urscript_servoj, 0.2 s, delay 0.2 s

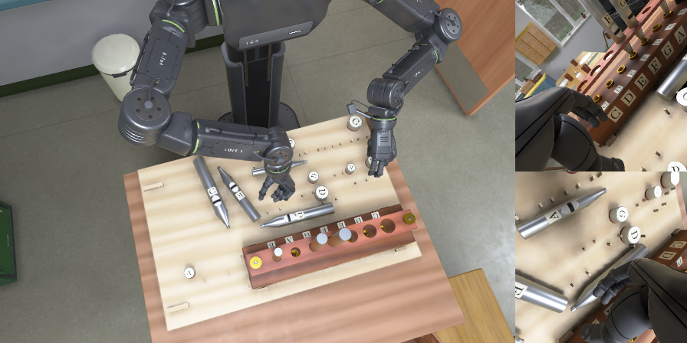R joints 100 31 -118 111 69 -63 -13, 491 -121 135, 37 -59 -72, 6 79 -61, 33, tips 12 16 105, 20 62 106, 5 62 106, -8 34 56, -18 32 50. L joints 33 55 -47 130 27 -71 49, 479 174 145, 16 -2 -99, -96 23 -16, 47, tips 12 -10 105, 20 -69 106, 6 -70 105, -8 -33 55, -18 -32 50. Torso joints 871. Base. Camera 753 -219 1133, -32 8 -94, 27 96 -1
servoj([1.7537, 0.5358, -2.0651, 1.9359, 1.2051, -1.0940, -0.2272]) # right
rq_move(150) # right
set_thumb([0.012, 0.016, 0.105]) # right
set_index([0.020, 0.062, 0.106]) # right
set_middle([0.005, 0.062, 0.106]) # right
set_ring([-0.008, 0.034, 0.056]) # right
set_little([-0.018, 0.032, 0.050]) # right
servoj([0.5718, 0.9533, -0.8260, 2.2666, 0.4698, -1.2327, 0.8489]) # left
rq_move(106) # left
set_thumb([0.012, -0.010, 0.105]) # left
set_index([0.020, -0.069, 0.106]) # left
set_middle([0.006, -0.070, 0.105]) # left
set_ring([-0.008, -0.033, 0.055]) # left
set_little([-0.018, -0.032, 0.050]) # left
set_torso([0.871])
set_base([0.000, 0.000, 0.0000])

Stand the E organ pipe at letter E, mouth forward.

servoj([1.6780, 0.7745, -2.0233, 1.9017, 1.5588, -0.9489, -0.7127]) # right
rq_move(149) # right
set_thumb([0.013, 0.016, 0.105]) # right
servoj([0.5724, 0.9528, -0.8264, 2.2664, 0.4703, -1.2341, 0.8485]) # left
rq_move(105) # left
set_thumb([0.012, -0.009, 0.105]) # left
set_ring([-0.009, -0.033, 0.055]) # left
set_base([0.000, 0.000, 0.0001])
